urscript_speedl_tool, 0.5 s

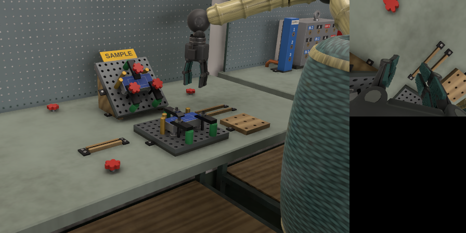R 93 379 1381, 0 100 -2, 86 -1 -50, 53. Base. Camera 489, 1 36 93, 100 -3 0

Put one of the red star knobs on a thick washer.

speedl(in_tool([0.193, -0.122, 0.033, 0.00, -0.01, -0.09]), a=5)
rq_move(134)
set_base([0.000, 0.000, 0.000])
